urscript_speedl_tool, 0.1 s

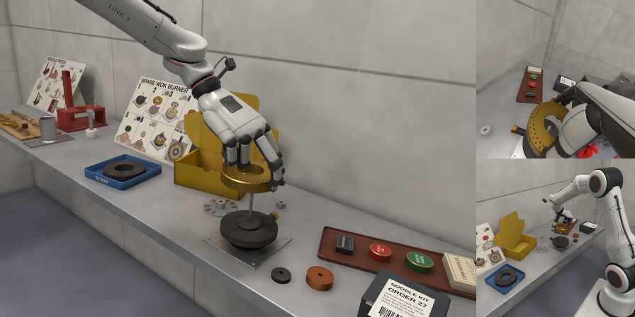R 48 298 714, 18 97 18, 72 0 -70, 128, tips 21 -7 177, 34 142 178, 8 142 178, -15 61 80, -31 60 72. Camera 1285, 3 36 93, 100 -7 0

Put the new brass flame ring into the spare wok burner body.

speedl(in_tool([-0.017, 0.019, 0.057, 0.00, 0.00, 0.00]), a=5)
rq_move(43)
set_thumb([0.000, 0.000, 0.000])
set_index([0.000, 0.000, 0.000])
set_middle([0.000, 0.000, 0.000])
set_ring([0.000, 0.000, 0.000])
set_little([0.000, 0.000, 0.000])
